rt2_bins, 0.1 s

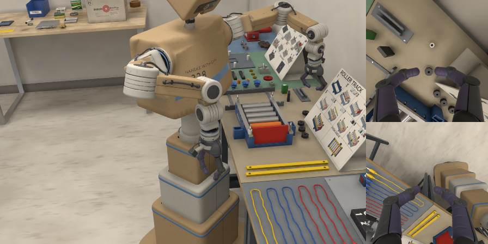R 342 -326 186, 0 0 -100, -98 18 0, 27, tips 0 -22 146, 0 21 147. L 311 580 125, -1 20 -98, 100 -8 -3, 28, tips 0 23 130, 0 -22 131. Base. Camera 963 -1164 995, -57 65 -50, 77 63 -5

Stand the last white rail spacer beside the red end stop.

0 128 128 128 128 128 128 200 128 128 128 128 128 128 131 138 117 131 127 129 198 128 128 128 128 128 128 128 128 128
